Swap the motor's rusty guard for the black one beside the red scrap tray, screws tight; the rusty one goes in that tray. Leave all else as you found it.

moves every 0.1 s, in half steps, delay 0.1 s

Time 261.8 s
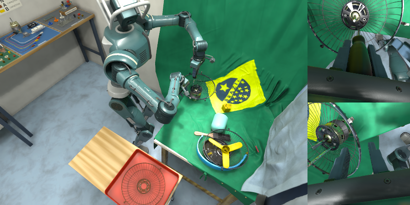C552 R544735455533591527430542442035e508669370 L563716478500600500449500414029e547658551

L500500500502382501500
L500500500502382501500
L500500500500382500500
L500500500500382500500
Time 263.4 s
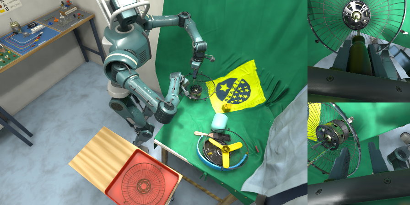C552 R544735455533591527430542442035e508669370 L563717478500600500445500417029e547658551

L500506500500620500500
L499506502500620500500
L499506502500620500500
L499506502500620500500e501494498
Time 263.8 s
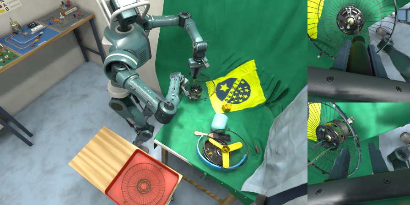C552 R544735455533591527430542442035e508669370 L563717478500600500400500491029e547658551

L500506500500618500500
L500506500500620500500
L499506502500620500500
L499506502500620500500
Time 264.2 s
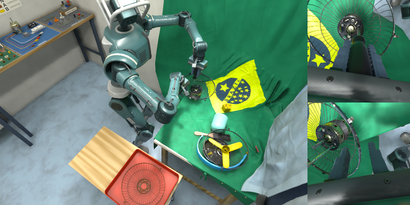C552 R544735455533591527430542442035e508669370 L563717478500600500431500572029e547657551

L499506502500620500500
L500506500500620500500
L500506500500620500500
L499506502498618499500
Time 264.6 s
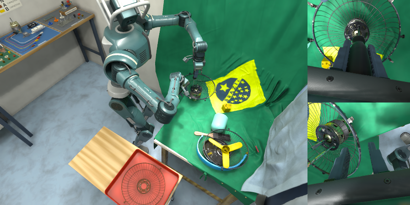C552 R544735455533591527430542442035e508669370 L563717478500600500514500599029e547657551

L499504502498606499500e500496500
L500504500500588500500
L500504500501554498500
hold
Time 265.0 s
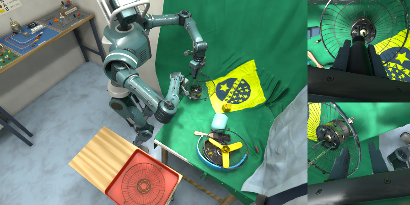C552 R544735455533591527430542442035e508669370 L563717478500600500575500566029e547656551

hold
hold
L500496500500462500500
L500490500500424500500
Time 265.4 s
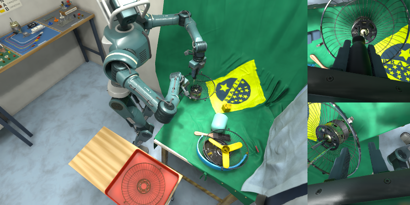C552 R544735455533591527430542442035e508669370 L563717478500600500576500565029e547656551

L500490500500400500500
L500496500499388502500
L500500500499382502500
L500500500502382501500
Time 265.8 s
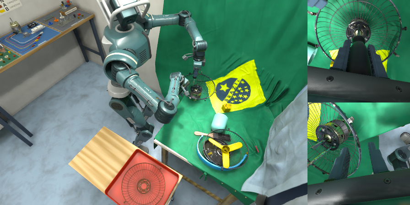C552 R544735455533591527430542442035e508669370 L563716478500600500508500600029e547656552

L500500500502384501500
L500500500500384500500
L500500500500380500500
L500498500500382500500
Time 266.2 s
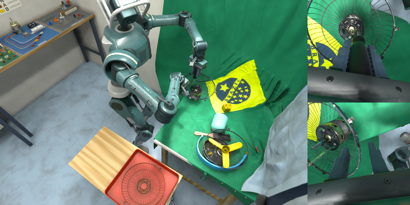C552 R544735455533591527430542442035e508669370 L563716478500600500427500569029e547657551

L500498500500382500500
L500500500500382500500e501496498
L500500500499382502500
L500498500499382502500
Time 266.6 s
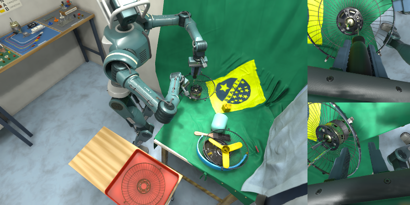C552 R544735455533591527430542442035e508669370 L563716478500600500401500486029e547657551

L500500500502382501500
L500500500502382501500
L500500500500382500500
L500500500500382500500
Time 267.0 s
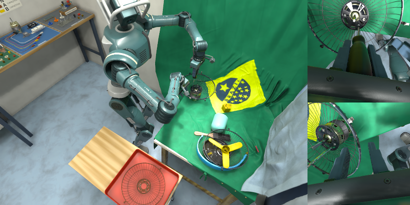C552 R544735455532591527430542442035e508669370 L563716478500600500449500414029e547658551

L500500500502380501500
L500500500502380501500
L500500500500382500500
L500500500500382500500
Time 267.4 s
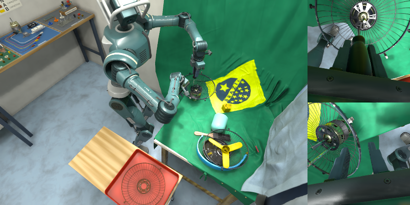C552 R544735455533591527430542442035e508669370 L563716478500600500536500407029e546659551

L500500500499388502500
L500504500499406502500
L500510500500482500500
L500512500500564500500e501496498
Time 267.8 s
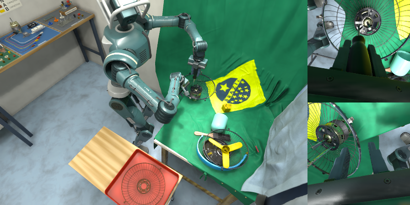C552 R544735455533591527430542442035e508669370 L563716478500600500588500453029e546661552

L500506500500604500500
L500506500500614500500
L500506500500618500500
L497506501498620499500
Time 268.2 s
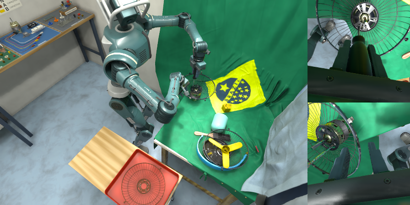C552 R544735455533591527430542442035e508669370 L563717478500600500531500405029e546660551

L497506501498620499500
L500506500500620500500
L500506500500620500500
L500506500500620500500
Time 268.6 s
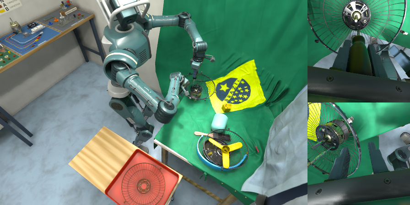C552 R544735455533591527430542442035e508669370 L563717478500600500445500417029e546659551

L499506502500620500500
L499506502500620500500
L499506502500618500500e501494498
L500506500500620500500
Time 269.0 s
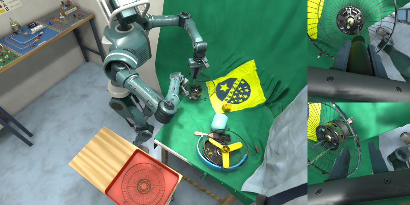C552 R544735455533591527430542442035e508669370 L563717478500600500400500491029e546659551

L500506500500620500500
L499506502501620498500
L499506502500620500500
L499506502500618500500
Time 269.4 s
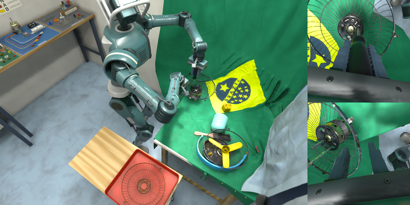C552 R544735455533591527430542442035e508669370 L563717478500600500431500573029e547657551

L500506500500618500500
L500506500500620500500
L500506500500620500500
L499506502498618499500
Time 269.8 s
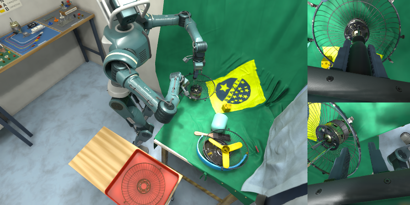C552 R544735455533591527430542442035e508669370 L563717478500600500513500599029e547657551

L499504502498606499500e500494500
L500504500500590500500
L500504500500554500500
L500502500500518500500
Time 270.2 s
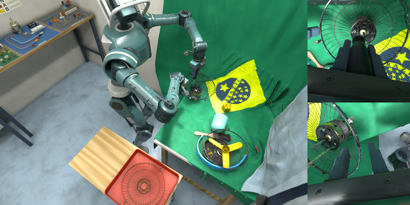C552 R544735455532591527430542442035e508668370 L563717478500600500576500565029e547656551

hold
L500502500500500500500
L500502500500494500500
L500496500500464500500
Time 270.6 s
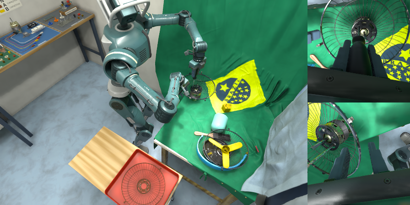C552 R544735455532591527430542442035e508668370 L563717478500600500578500563029e547656551

L500490500500428500500
L500490500500402500500
L500496500502388501500
L500500500502384501500
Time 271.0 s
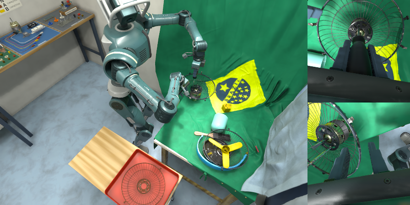C552 R544735455532591527430542442035e508668370 L563716478500600500530500595029e547656551

L501500498500382500500
L500498500500382500500
L500500500500382500500
L500500500500382500500
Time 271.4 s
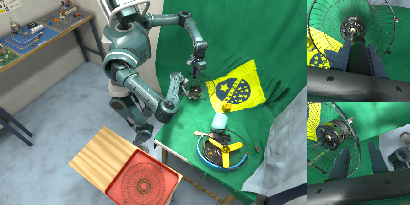C552 R544735455533591527430542442035e508668370 L563716478500600501444500583029e547657551

L500500500499382502500
L500498500500382500500
L500500500500382500500
L500500500500382500500
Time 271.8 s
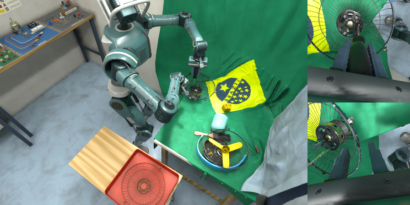C552 R544735455532591527430542442035e508668370 L563716478500600500400500509029e546658551

L499500502502380501500e500498500
L500500500502382501500
L500498500500382500500
L500500500500382500500
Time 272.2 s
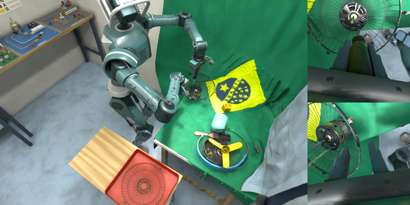C552 R544735455533591527430542442035e508668370 L563716478500600500431500427029e546658551

L500500500500382500500
L500500500499382502500
L500498500499382502500
L500500500502382501500
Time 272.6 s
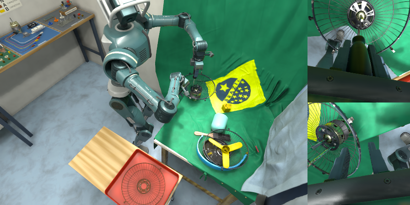C552 R544735455532591527430542442035e508668370 L563716478500600500514500401029e546660552

L498500499502382501500
L498502499500386500500
L500504500500406500500
L500508500500482500500
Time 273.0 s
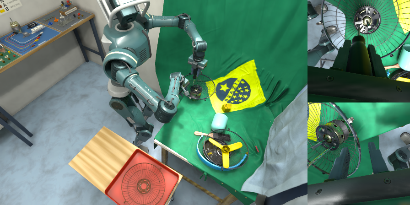C552 R544735455532591527430542442035e508668370 L563716478500600500584500446029e546661552

L500510500500564500500e501496498
L500508500500604500500e501488503
L500506500500616500500
L500506500500618500500
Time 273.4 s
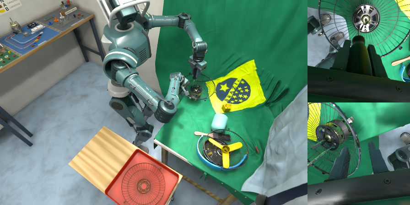C552 R544735455532591527430542442035e508668370 L563717478500600500551500414029e546661551

L500506500500620500500
L500506500500620500500
L499506502500620500500
L499506502500620500500
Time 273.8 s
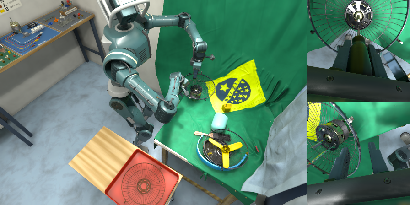C552 R544735455533591527430542442035e508668370 L563717478500600500464500407029e546659551

L499506502500618500500
L499506502500618500500
L499506502500620500500
L500506500500620500500
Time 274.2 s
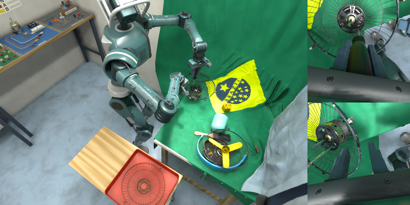C552 R544735455533591527430542442035e508668370 L563717478500600500405500469029e546659551

L500506500500620500500
L500506500500620500500
L499506502500620500500e501494498
L499506502500618500500
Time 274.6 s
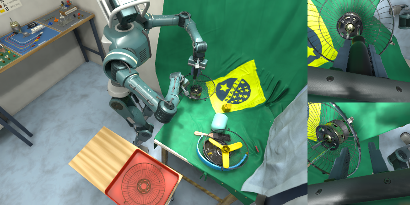C552 R544735455533591527430542442035e508668370 L563717478500600500417500555029e546658551

L499506502500620500500
L500506500500620500500
L500506500500620500500
L499506502500618500500
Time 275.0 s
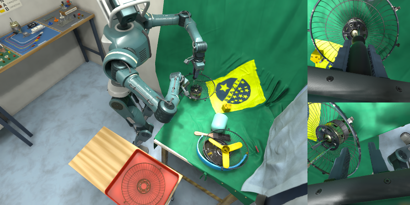C552 R544735455533591527430542442035e508668370 L563717478500600500491500600029e547657551

L499506502498616499500
L499504502498606499500
L500504500500590500500
L500502500500554500500
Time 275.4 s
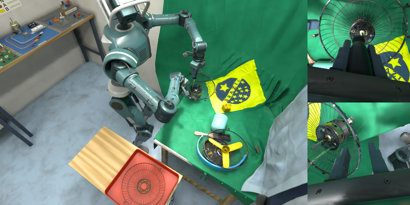C552 R544735455533591527430542442035e508668370 L563717478500600500567500574029e547657552

hold
L500502500500504500500
hold
hold
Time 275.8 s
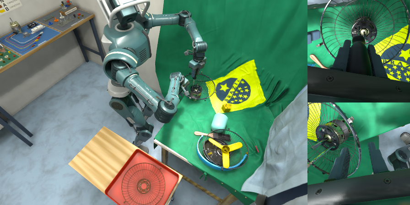C552 R544735455533591527430542442035e508668370 L563717478500600500578500563029e547656551

L500494500
L500484500500496500500e501486498
L501476498500478500500e501482496
L501476496500454500500e501486496
L504484493500426500500e502490494
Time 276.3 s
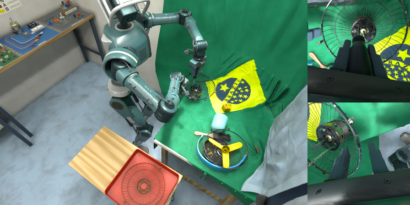C552 R545734455533591527430542442035e508668370 L563714478500600500573500568029e547654551

L505492491500406500500e503494492
L505498491500396500500
L504498493499394502500
L506498494499394502500
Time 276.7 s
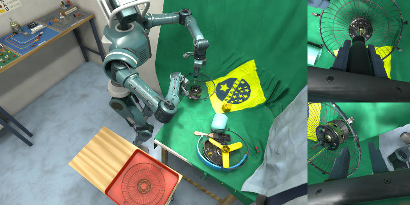C552 R544735455532591527430542442035e508668370 L564712476500600500516500599029e547653549

L507498492500394500500
L505498491500394500500
L504498493500394500500
L506498496500396500500
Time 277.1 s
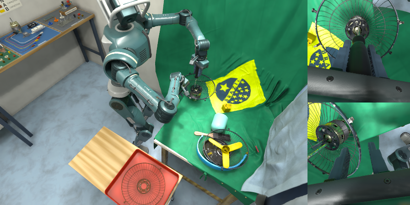C552 R544735455533591527430542442035e508668370 L565712475500600500440500580029e547653548

L508498494500394500500
L508500494499394502500
L506500494499396502500
L508498496502394501500
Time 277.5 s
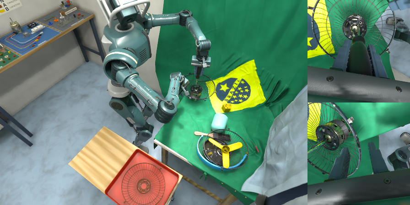C552 R544735455533591527430542442035e508668370 L567712474500600500401500512029e547654546

L508496496502394501500
L508498496500394500500
L508498496500394500500
L508498496500394500500
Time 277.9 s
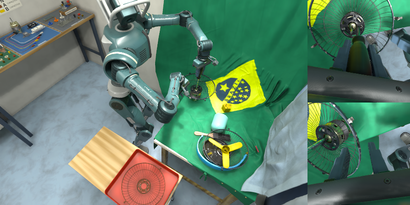C552 R544735455532591527430542442035e508668370 L568711473500600500422500437029e548654545

L509498497500394500500
L509498499500394500500
L509498499502394501500
L509498497501394503500
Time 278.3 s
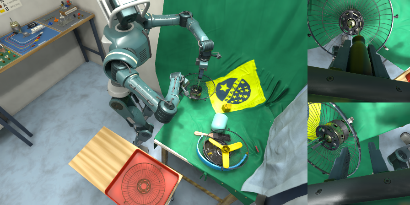C552 R544735455532591527430542442035e508668370 L570711472500600500492500400029e548654544

L509498497500394500500
L509498499500394500500
L510498501500398500500
L508498501500416500500e501492498
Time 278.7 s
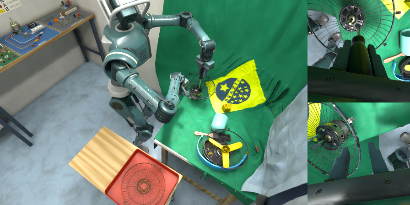C552 R544735455532591527430542442035e508668370 L572711472500600500566500425029e548654542

L506498500500440500500
L503498499500468500500
hold
hold
